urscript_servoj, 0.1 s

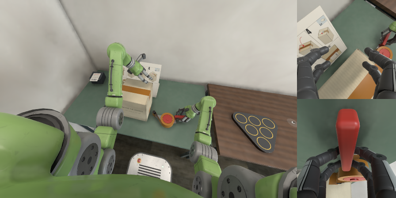R joints 10 -2 40 61 81 -138 -144, 483 -157 37, -10 47 -88, -98 -22 0, 15, tips 18 -15 146, 18 16 145, -18 15 146, -18 -16 146. L joints 7 -1 80 50 79 -133 95, 603 142 315, 37 -44 -82, -77 -64 0, 76, tips 18 46 147, 18 -46 146, -18 -45 146, -18 46 147. Torso joints 663. Base. Head 12 55. Camera 105 15 778, 56 12 -82, 21 -98 0
servoj([0.1796, -0.0338, 0.6952, 1.0569, 1.4076, -2.4166, -2.5049]) # right
rq_move(225) # right
set_thumb([0.018, -0.015, 0.146]) # right
set_index([0.018, 0.016, 0.145]) # right
set_middle([-0.018, 0.015, 0.146]) # right
set_ring([-0.018, -0.016, 0.146]) # right
servoj([0.1286, -0.0260, 1.3948, 0.8676, 1.3760, -2.3152, 1.6620]) # left
rq_move(100) # left
set_thumb([0.018, 0.046, 0.147]) # left
set_index([0.018, -0.046, 0.146]) # left
set_middle([-0.018, -0.045, 0.146]) # left
set_ring([-0.018, 0.046, 0.147]) # left
set_torso([0.663])
set_base([0.000, 0.000, 0.0000])
set_head([0.2109, 0.9616])

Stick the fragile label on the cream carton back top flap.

servoj([0.1862, -0.0273, 0.6687, 1.0570, 1.3924, -2.3866, -2.5320]) # right
rq_move(255) # right
set_thumb([0.018, 0.013, 0.130]) # right
set_index([0.020, -0.027, 0.116]) # right
set_middle([-0.016, -0.026, 0.117]) # right
set_ring([-0.016, 0.027, 0.118]) # right
servoj([0.1288, -0.0276, 1.3957, 0.8686, 1.3764, -2.3155, 1.6621]) # left
set_middle([-0.018, -0.046, 0.146]) # left
set_base([0.000, 0.000, -0.0002])
